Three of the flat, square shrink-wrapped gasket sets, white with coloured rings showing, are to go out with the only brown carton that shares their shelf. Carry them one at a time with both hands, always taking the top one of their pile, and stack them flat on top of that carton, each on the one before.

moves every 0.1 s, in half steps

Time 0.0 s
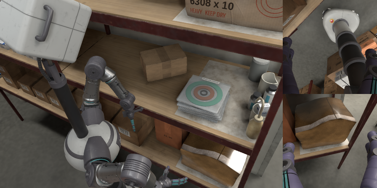C544 R513743374569538562570486430083t500450596i508549597m492549597e479671343 L462744449499600500524500403083t500550596i508451597m492451597e433654459

hold
R500496500 L500496500
R500484500e500486500 L500484500e500486500
R500470500e503470500 L500470500e503468500
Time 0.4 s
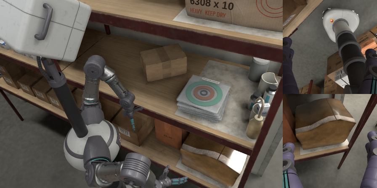C544 R513740374569538562570486430083t500450596i508549597m492549597e478670343 L462741449500600500524500403083t500550596i508451597m492451597e432653459

R500458500e500458500 L500458500e500458500
R500450500e492450500 L500448500e490456501
R499450499e492450500 L500450500e489456503
R497456500e497456500 L497456500e497460503
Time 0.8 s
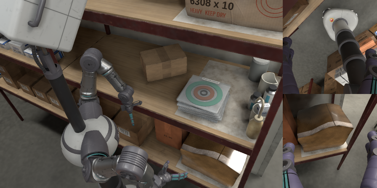C544 R513730374569538561570486430083t500450596i508549597m492549597e477659343 L462731449500600500524500403083t500550596i508451597m492451597e431644459

R500460500e501460501 L500460500e500460500
R500460500e501462501 L500462500e501460499
R500462500e501462499 L500462500e503460500
R500460500e501462499 L500460500e501460499
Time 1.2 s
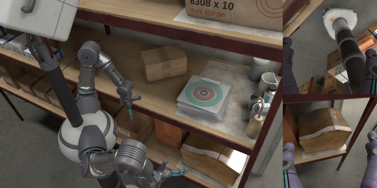C544 R513721374569538562570486430083t500450596i508549597m492549597e477651343 L462722449500600500524500403083t500550596i508451597m492451597e431635459

R500458500e500458500 L500458500e500460500
R500458500e500458500 L500458500e500458500
R499462501e504462499 L500464500e504460499
R500472500e513472499 L500474500e514464495
